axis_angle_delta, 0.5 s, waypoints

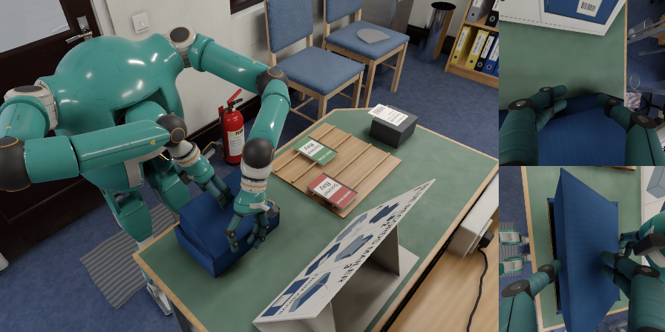R 441 -7 138, 22 25 -94, 97 -1 23, 57, tips 0 -39 146, 12 35 147, -12 36 146. L 565 -32 80, 19 -43 -88, -11 -90 41, 44, tips 0 31 146, 12 -30 147, -12 -30 147. Base. Camera 971 -379 847, -53 49 -69, 70 71 -4

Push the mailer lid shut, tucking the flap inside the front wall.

right position: 0.2 0.0 -1.1; rotation: -0.09 -1.00 0.01 4.2; gripper: 5.2; thumb: 0.0 0.5 0.0; index: 0.0 0.0 0.0; middle: 0.0 0.0 0.0
left position: 0.0 0.0 0.0; rotation: -0.17 0.52 0.84 0.1; gripper: 4.4; thumb: 0.0 0.0 0.0; index: 0.0 0.0 0.0; middle: 0.0 0.1 0.0
base: 0.0 0.0 0.0
